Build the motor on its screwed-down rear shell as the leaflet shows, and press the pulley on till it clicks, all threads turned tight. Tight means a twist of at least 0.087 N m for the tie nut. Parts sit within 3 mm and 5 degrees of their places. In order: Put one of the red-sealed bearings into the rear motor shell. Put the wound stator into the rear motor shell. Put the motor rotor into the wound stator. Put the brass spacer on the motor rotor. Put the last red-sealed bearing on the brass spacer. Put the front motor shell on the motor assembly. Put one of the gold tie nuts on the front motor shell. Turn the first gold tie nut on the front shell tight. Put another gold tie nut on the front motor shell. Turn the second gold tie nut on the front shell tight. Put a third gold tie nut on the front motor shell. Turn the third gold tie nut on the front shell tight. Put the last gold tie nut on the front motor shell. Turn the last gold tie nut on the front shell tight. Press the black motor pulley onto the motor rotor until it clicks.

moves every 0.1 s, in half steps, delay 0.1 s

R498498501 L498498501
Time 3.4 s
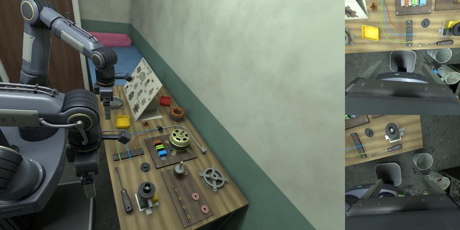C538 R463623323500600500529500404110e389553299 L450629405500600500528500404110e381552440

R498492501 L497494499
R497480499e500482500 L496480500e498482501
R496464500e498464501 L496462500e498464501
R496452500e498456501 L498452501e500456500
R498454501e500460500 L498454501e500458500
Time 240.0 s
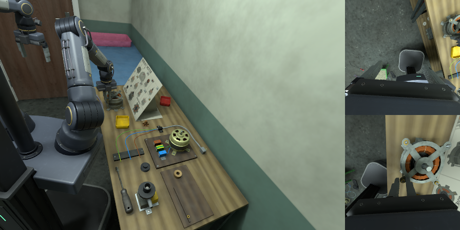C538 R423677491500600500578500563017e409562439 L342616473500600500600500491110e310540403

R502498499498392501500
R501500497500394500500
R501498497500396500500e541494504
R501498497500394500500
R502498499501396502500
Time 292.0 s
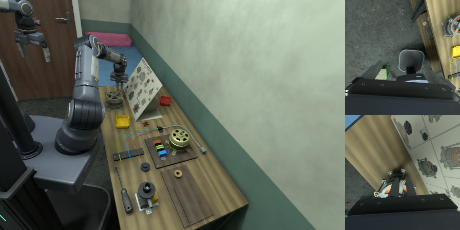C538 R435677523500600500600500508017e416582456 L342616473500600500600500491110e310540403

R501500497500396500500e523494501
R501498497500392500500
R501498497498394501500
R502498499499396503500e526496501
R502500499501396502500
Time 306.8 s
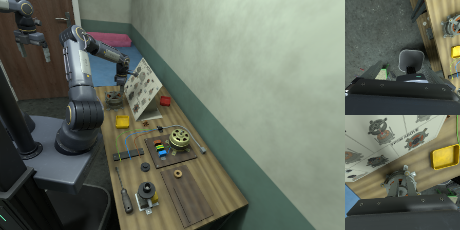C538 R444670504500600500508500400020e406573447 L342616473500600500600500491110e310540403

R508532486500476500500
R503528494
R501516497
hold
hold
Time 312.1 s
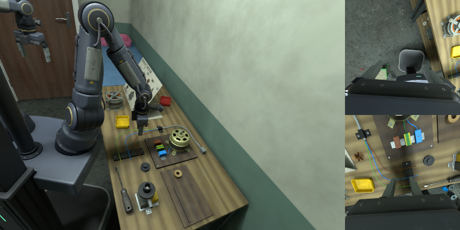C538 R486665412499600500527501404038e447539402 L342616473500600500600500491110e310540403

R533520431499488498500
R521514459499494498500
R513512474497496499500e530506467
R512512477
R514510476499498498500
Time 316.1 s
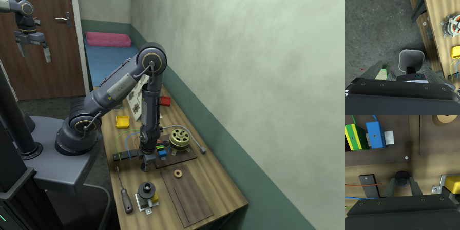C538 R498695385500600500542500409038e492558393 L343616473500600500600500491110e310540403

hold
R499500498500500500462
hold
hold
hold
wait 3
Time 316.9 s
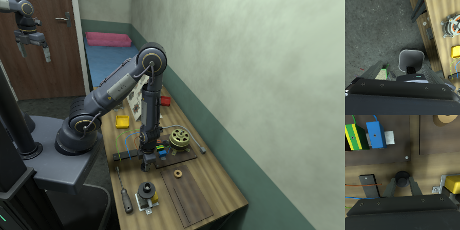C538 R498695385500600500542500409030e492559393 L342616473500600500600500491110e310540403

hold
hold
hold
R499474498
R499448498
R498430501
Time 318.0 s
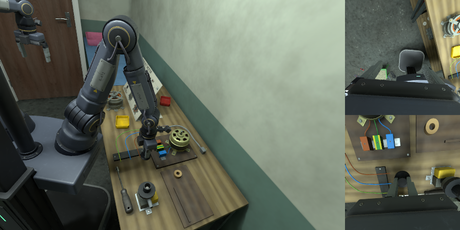C538 R496673388500600500542500409023e468543389 L342616473500600500600500491110e310540403

R473458550
R462454572
R452460586499502498500
R447468594
R447478594
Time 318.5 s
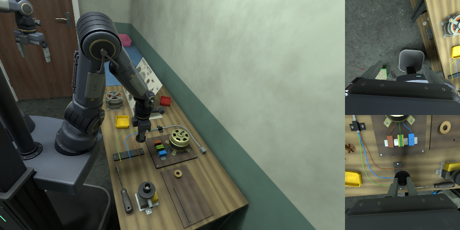C538 R486662406501600500542499409023e459541367 L342616473500600500600500491110e310540403

R446484596
R444488597
R443490598
R443492598
R441496599
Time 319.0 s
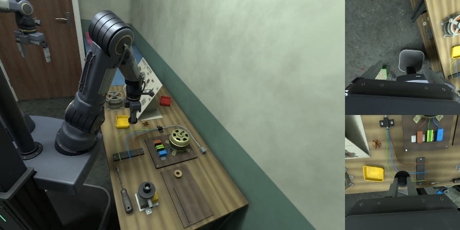C538 R472658432501600499542499409023e464541379 L342616473500600500600500491110e310540403

R443498598
R444498597
R443500596
R444500593
R445500595
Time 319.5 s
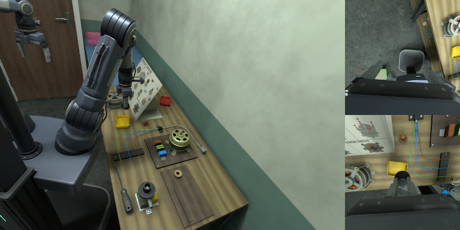C538 R456658459500600499541499409023e463543403 L342616473500600500600500491110e310540403

R445498595
R445498595
R447500594
R445500595
R445502595
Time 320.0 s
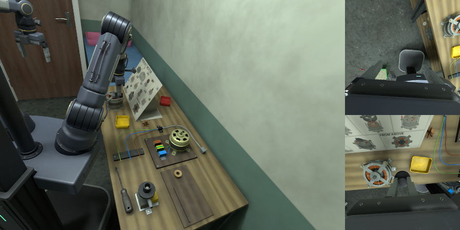C538 R441658486500600499541499409023e455549424 L342616473500600500600500491110e310540403

R449506588
R455514580
R468522557
R482526533
R495518512
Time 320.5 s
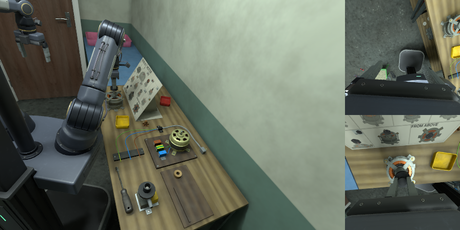C538 R429662506500600499542499409023e446560442 L342616473500600500600500491110e310540403

hold
hold
R501498497
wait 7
R501498497
hold
hold
R501502497
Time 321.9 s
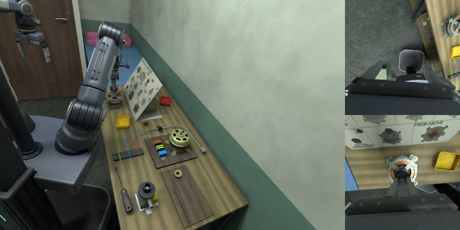C538 R429663507500600500542500409023e445562444 L342616473500600500600500491110e310540403

R501506497
R501514497
R501522497
R501528497
R501530497
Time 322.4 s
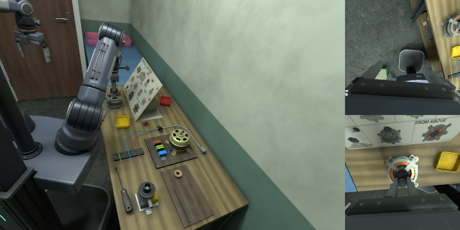C538 R429667507500600500541500409023e445563445 L342616473500600500600500491110e310540403

R501528497
R501526497
R501526497
hold
hold
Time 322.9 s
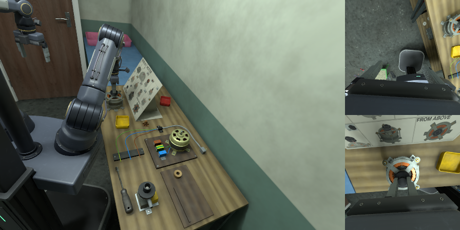C538 R429670507500600500541500409023e445565447 L342616472500600500600500491110e310540403

hold
R503518496
R503508496
R503498496
R500492496
R500490496
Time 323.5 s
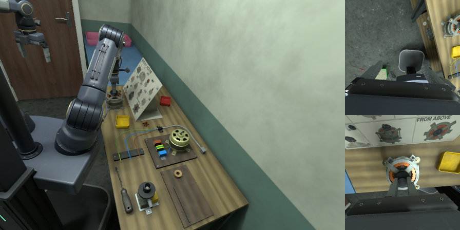C538 R429670507500600500541500409023e445565446 L342616473500600500600500491110e310540403

hold
R501490497
hold
R501490497500500500517
hold
hold
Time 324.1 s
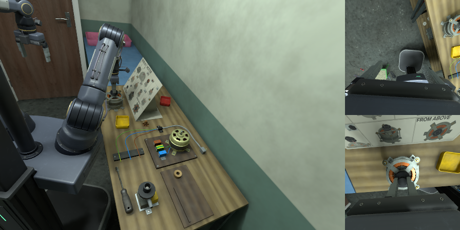C538 R429670507500600500542500409023e445564446 L342616473500600500600500491110e310540403

hold
hold
hold
hold
hold
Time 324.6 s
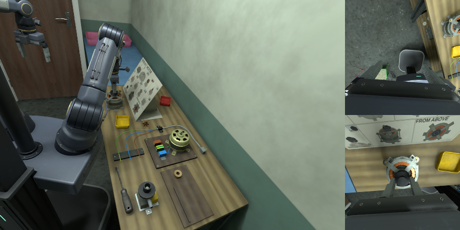C538 R429669507500600500542500409040e445564446 L342616473500600500600500491110e310540403

hold
R501478497500500500540
R500456496
R500434488
R502424478
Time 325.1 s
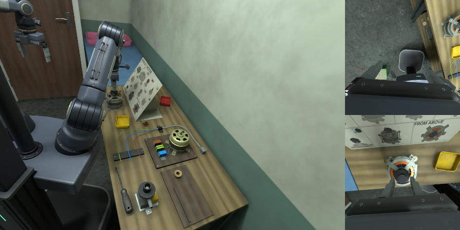C538 R429663507500600500542500409049e445562444 L342616473500600500600500491110e310540403

R503424464
R501434449
R504450434
R504468425
R505484431
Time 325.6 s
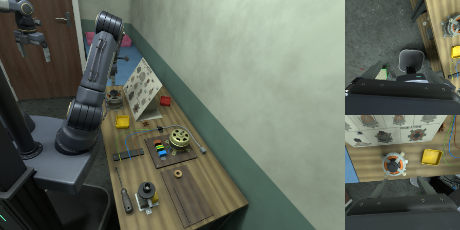C538 R430646494500600500541501409080e448551429 L342616473500600500600500491110e310540403

R502492446
R501498469
hold
hold
hold
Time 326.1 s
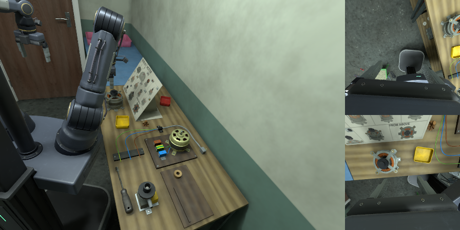C538 R430644485500600500542500409080e451546420 L342616473500600500600500491110e310540403

hold
hold
hold
hold
R501498497
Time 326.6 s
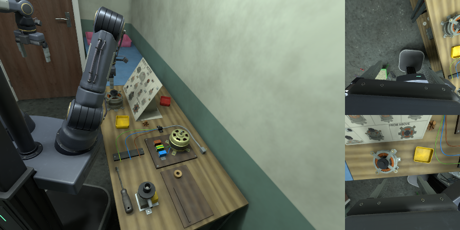C538 R430644485500600500542500409080e450546420 L342616473500600500600500491110e310540403

hold
hold
hold
hold
hold
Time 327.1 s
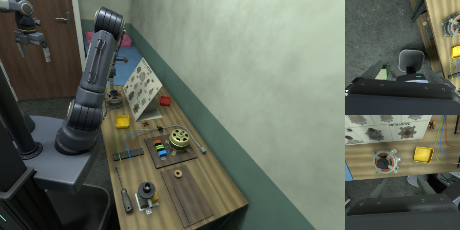C538 R430644485500600500542500409080e451546420 L342616473500600500600500491110e310540403

done
